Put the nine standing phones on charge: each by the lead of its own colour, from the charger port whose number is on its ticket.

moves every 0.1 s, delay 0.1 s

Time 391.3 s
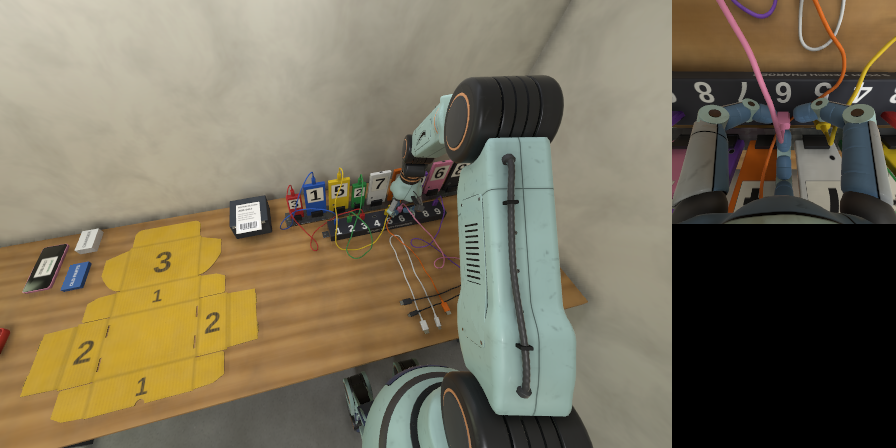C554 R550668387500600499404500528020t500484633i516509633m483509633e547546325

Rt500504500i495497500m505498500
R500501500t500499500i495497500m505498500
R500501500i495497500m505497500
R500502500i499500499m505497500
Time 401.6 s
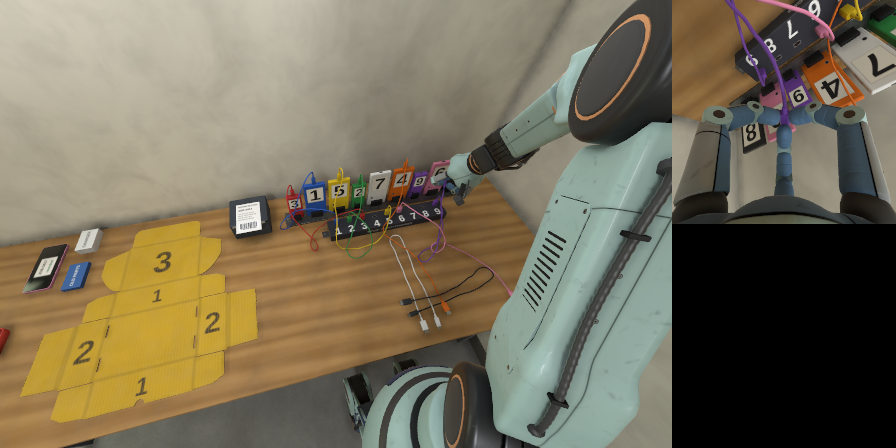C554 R575634390489587548428460557011t500487633i512507633m489507631e559522301

R488500537512472485500
R489513532509480489500
R492525528506488494500
R494530521503495497500i499497499m499501500
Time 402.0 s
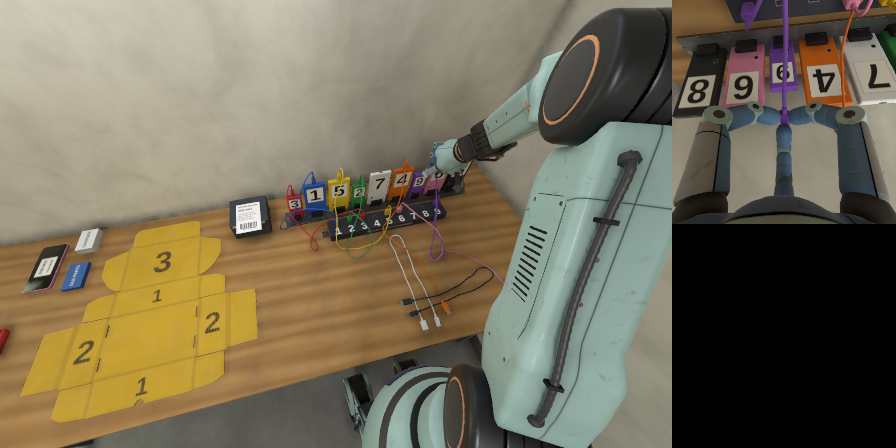C554 R570638406486582556407470520010t500487633i512507633m489506631e559530310

R496527515t500502498i499498499
R498515507t500502499
R500505502501500500500
Rt500503498i498497498m501499500
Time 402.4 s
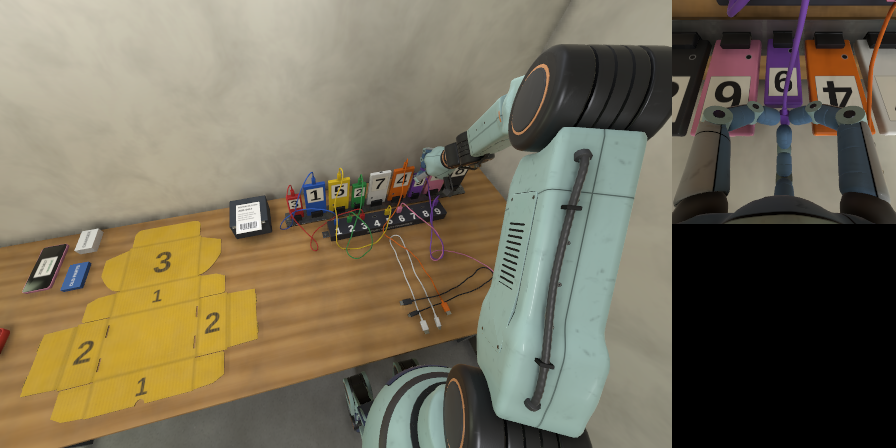C554 R569646411486581557406470519011t500487633i512507633m488507631e560535316

hold
hold
R500502500495499500500
R500505499491499499500
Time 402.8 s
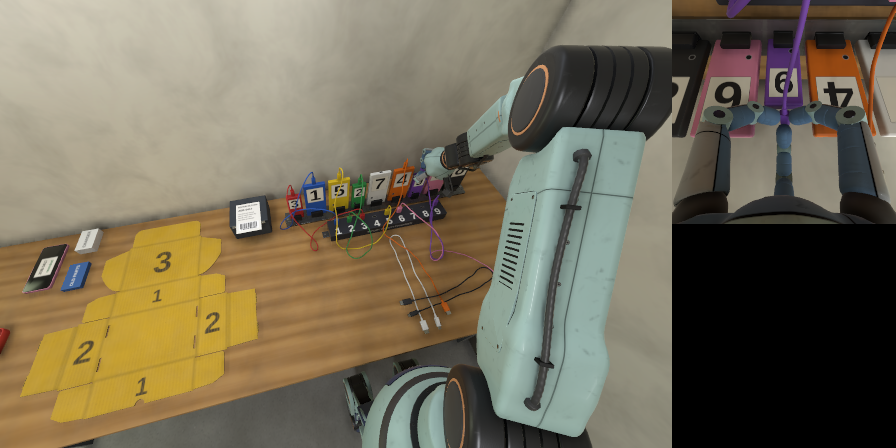C554 R568646410485582555406471519010t500487633i512507633m489506631e560536316

R500507499490500497500
R500506499491501497500t500502498i499498499m499501500
R501506500495501498500
R501506500t500501499
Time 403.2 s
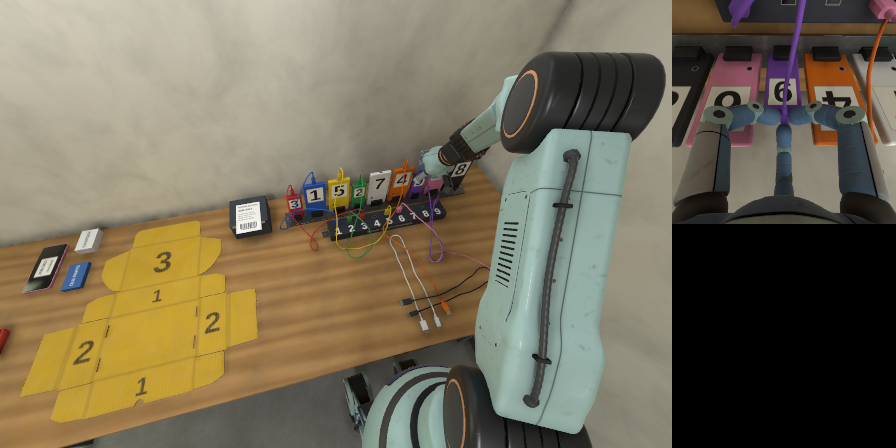C554 R569649410489589545405476522011t500487632i513508633m489507630e559538318

R501506499i499499500m500500501
R500506499500500499500t500498501i501500500m499500501
R500507499499501494500t500496501i503501500m498501501
R499507500500503488500
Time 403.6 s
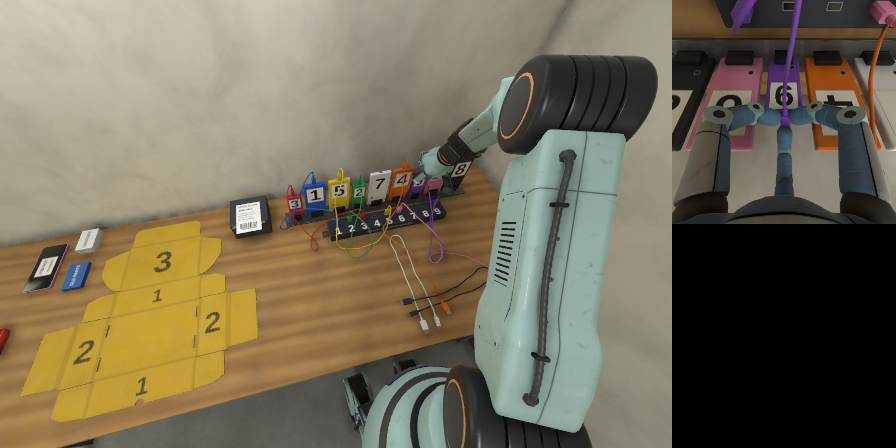C554 R569649410491589545405478523013t500486632i513509633m488508630e558538319

R499506500503504486500m499500502
R499505500505503487500m499500503
R499505500506502492500m498500504
R500506500506501495500m498500505
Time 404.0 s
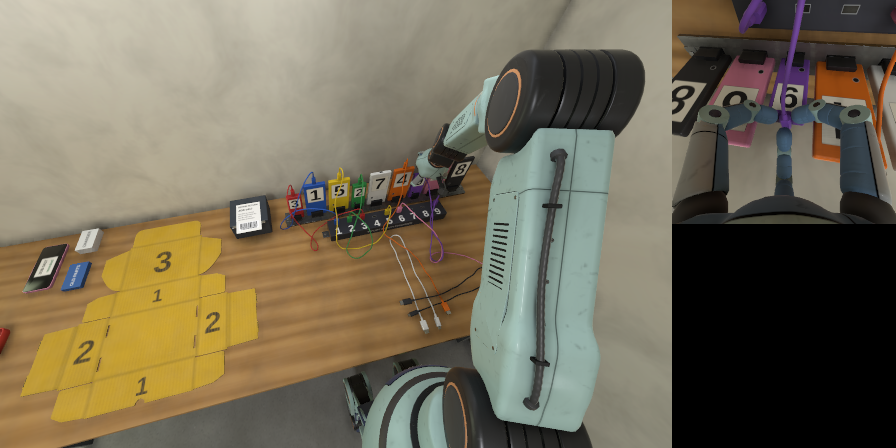C554 R569650410509585551404495527017t500483633i515509633m487507628e553536318

R501506500506500497500
R500506499508499500500m499502506
R502506500509498503500
R503506501507497507500m499504506
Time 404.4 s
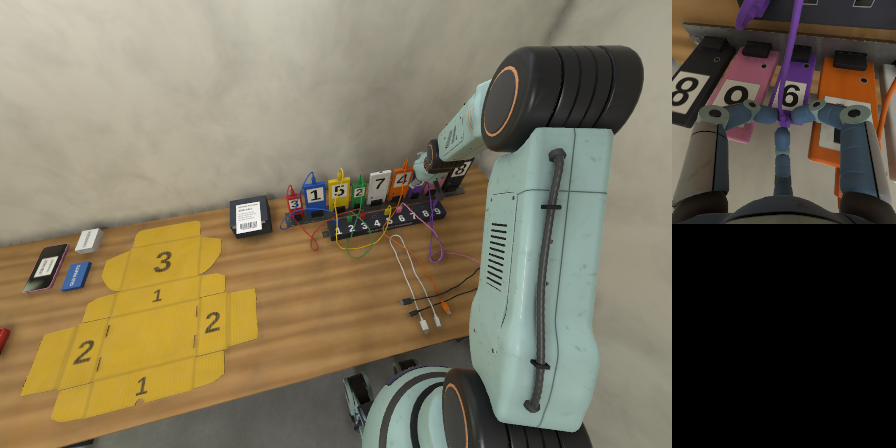C554 R569650410510579560404493525017t500483633i515509633m486506629e553535317

R502506501505497510500
R502506501503496512500m500503505
R502506501501495514500
R501505500503495514500t500502499i498498499m502499499
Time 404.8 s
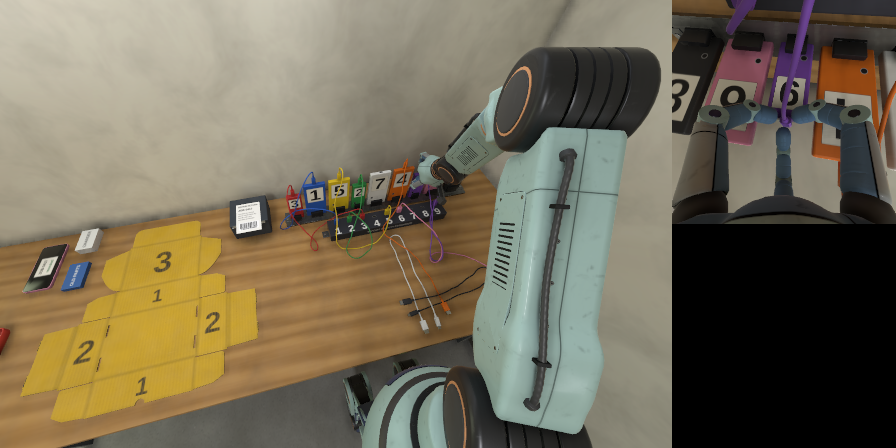C554 R569650411495575566405476519020t500483633i516509633m483510635e559537317

R500504499507496510500t500504498i494497497m507495494
R500503500508498506500i495497497
R500501500
R500500500
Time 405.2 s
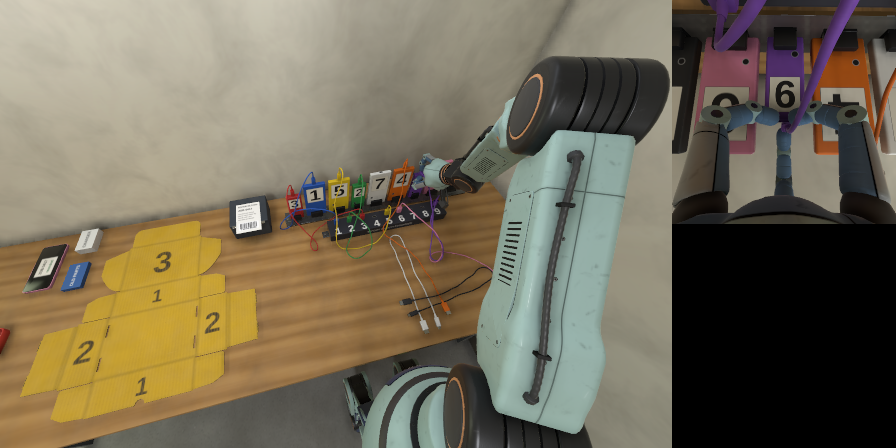C554 R569651411482567572408463512014t500486631i512506631m484509632e563539318

R500500500
R500500500i498500499
R500499500t500501499i497499498m505497497
Rt500502499i496499498m506497497
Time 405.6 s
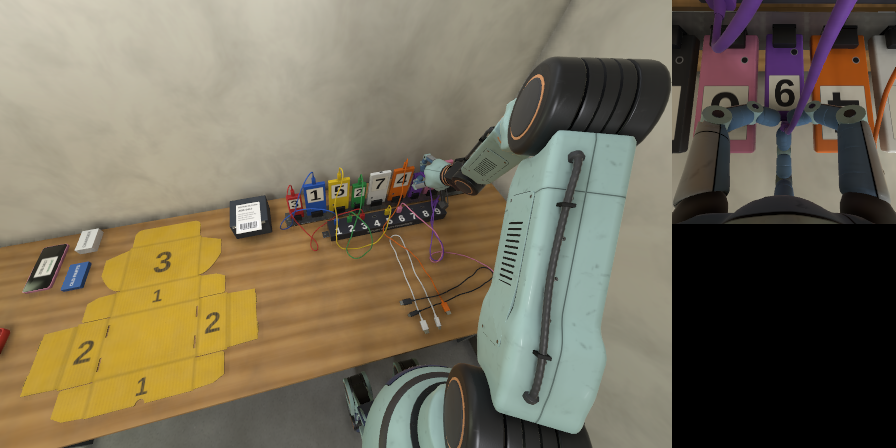C554 R569650411482567572408463512012t500487631i512506630m486508631e563539318

Rt500503499i495498498m506497497
Rt500502500i497499499m505498498
Ri496499499
Rt500502499i496498497m506497496
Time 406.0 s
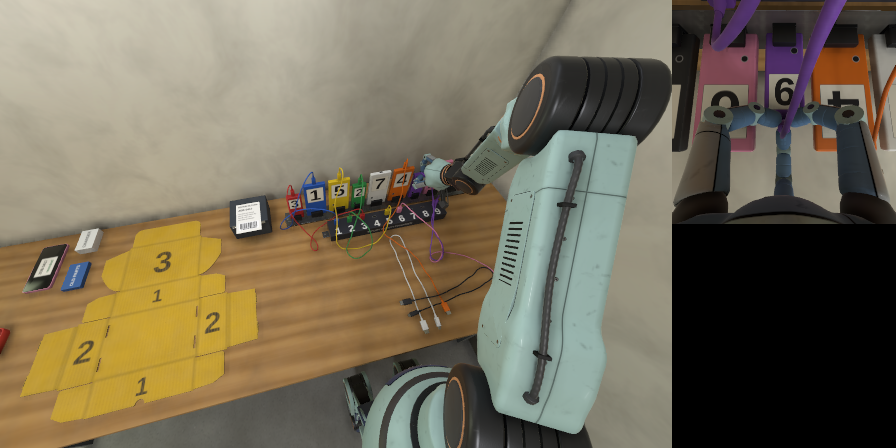C554 R569650411482567572408463512009t500488630i511505630m487507631e563538318

R500497500500501498500t500504497i493497495m509495494
R500491501499502495500i493496495m510495494
R499488502495503490500t500505497i492497496m510495494
R498490503491505483500t500505499m509496495
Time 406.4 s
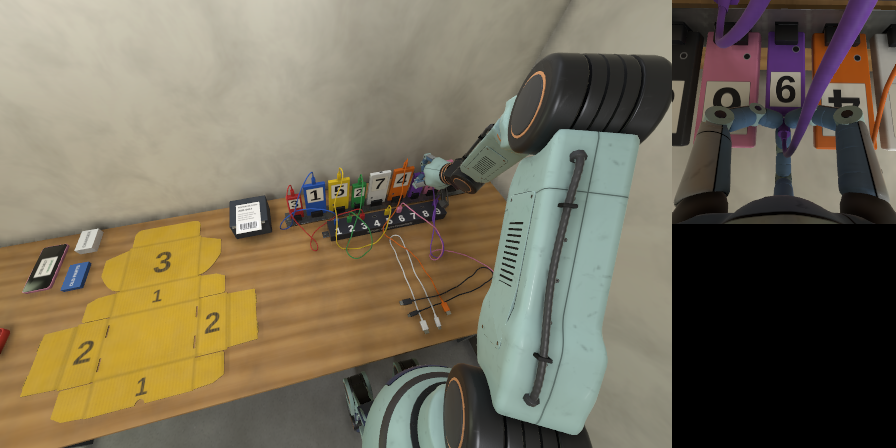C554 R569648411487569571406468514006t500490629i509504629m489505630e560536316

R498491504489507479500t500506497i491496495m511496493
R497493502484508479500i490496494m512495492
R497493502480509480500t500506496i490495493m513494491
R498493504476508487500t500507495i489495492m513494490
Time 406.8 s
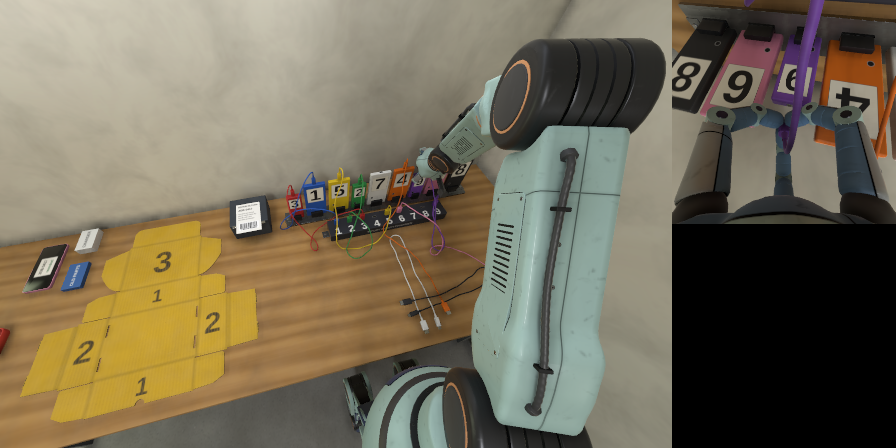C554 R569645412516581556404500527005t500490630i509504630m489506631e550534316

R499494504474507496500m514494489
R499495504473506504500i488494491
R499495504473504510500t500506496i490495493m512495491
R500495503476500516500t500507495i488495492m514494489
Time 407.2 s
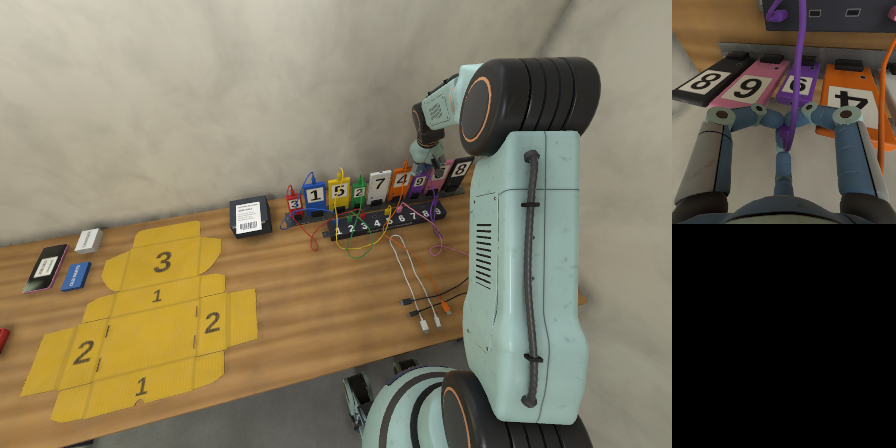C554 R569642412520597515406515532005t500490630i509504630m489506631e550546325

R501495503481497519500
R502497501488497514500
R501499500495499506500
Rt500505497i491496494m512495492
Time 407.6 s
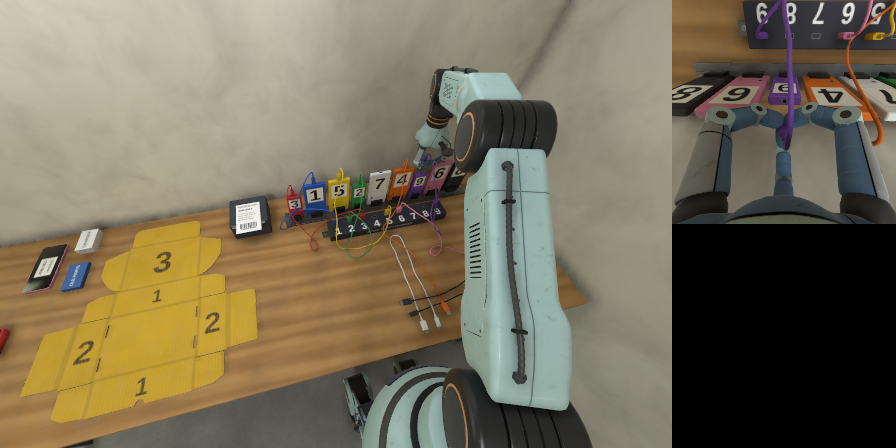C554 R568640413501600497404502527005t500490630i509504630m489506631e556559331

Rt500504497i492497495m510496493
R501501500
hold
hold
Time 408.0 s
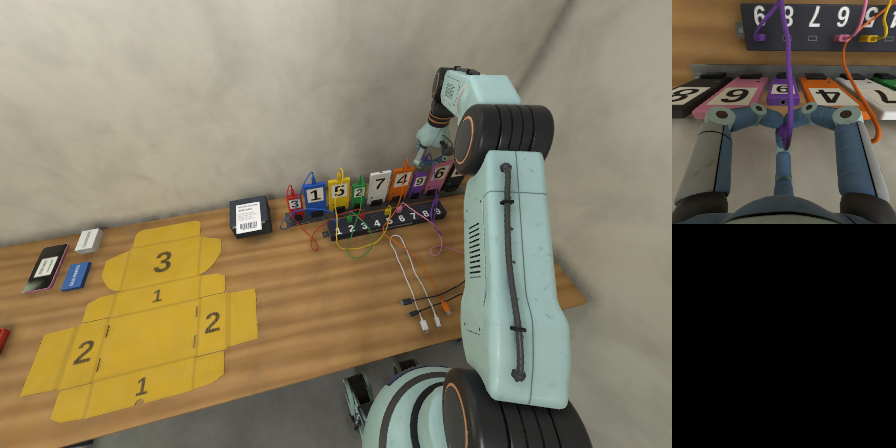C554 R568641413501600497404502528005t500490630i509504630m489506631e556559331

R501501500
hold
hold
hold
R501507497495500500500
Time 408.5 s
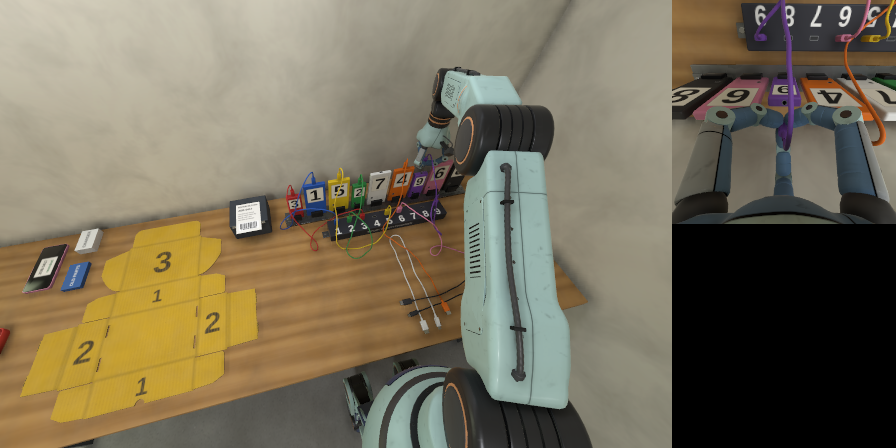C554 R569641413501600497404502528005t500490630i509504630m489506631e557559331

R502514495491500499500
R502516496491500499500
R501512498494500499500
R500508499497500499500
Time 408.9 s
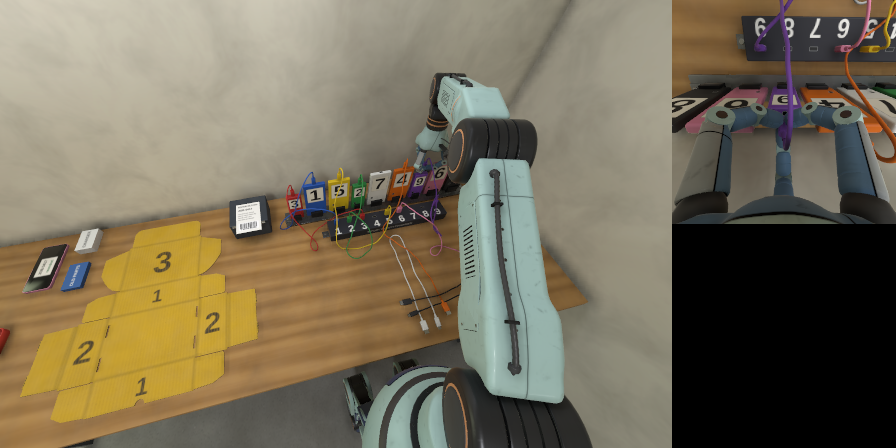C554 R569646411502599486404506527005t500490630i509504630m489506631e557569335

R499506501
R500506501
R500507500
R501508499t500505497i491497494m512496491
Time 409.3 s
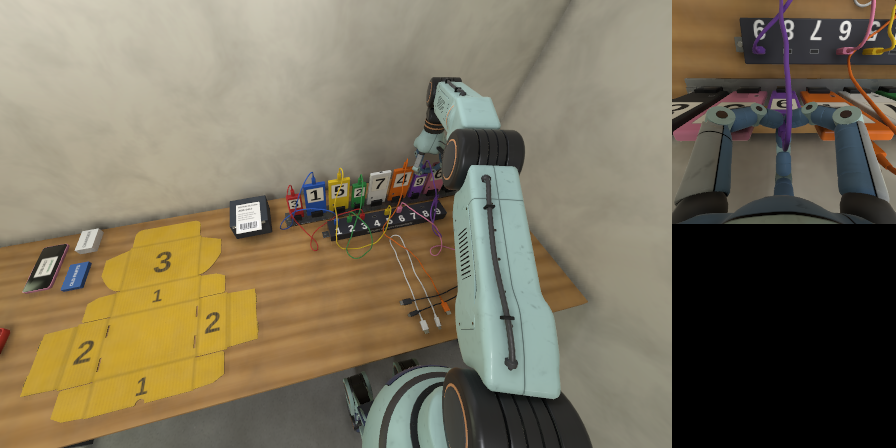C554 R569648411503599485404507527005t500490630i509504630m489506631e557572336

R501510499t500506497i489496493m513495491
Rt500507496i488495491m514494489
Ri488496492m514494491
Rt500505497i489497493
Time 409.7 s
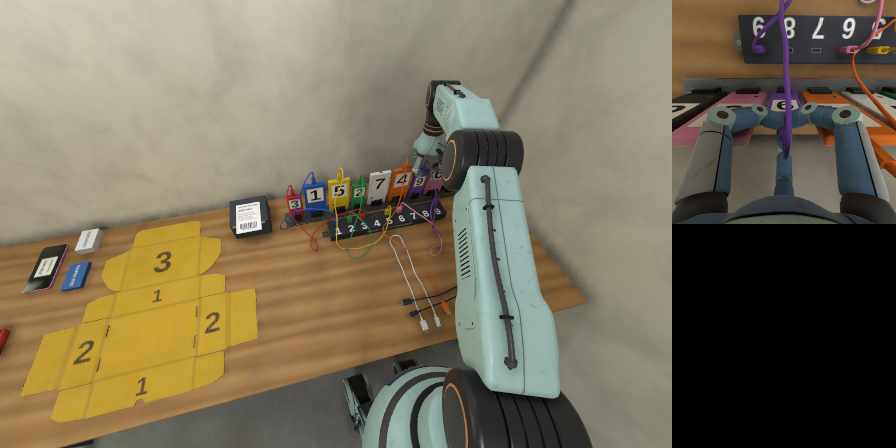C554 R569650412503599485404507527004t500492629i509503629m489507629e557572336

hold
Rt500507496i486495491m516492489
R501502499t500513491i480492483m522488481
R501500500t500510493i484493487m518490486
R501499500t500503498i494498496m507496496
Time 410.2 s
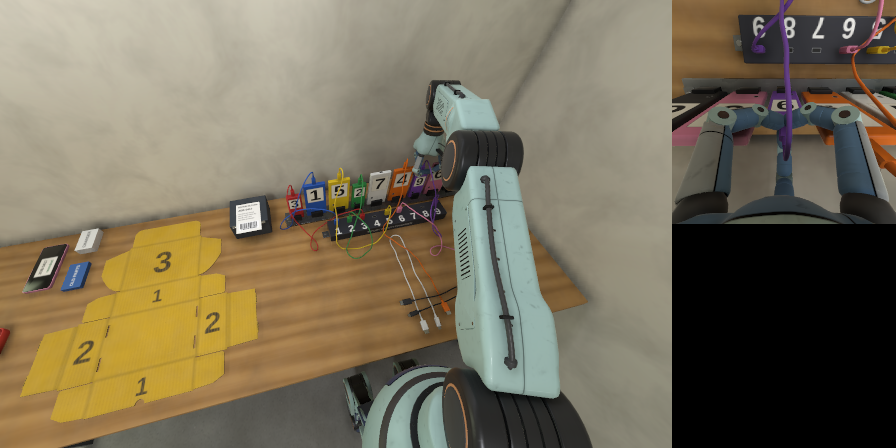C554 R569650412503599485404507527003t500493628i508503628m489507629e557573336

Rt500498500i501501500m499500500
Rt500496500i503502500m497501500
Rt500496500i503502500
hold
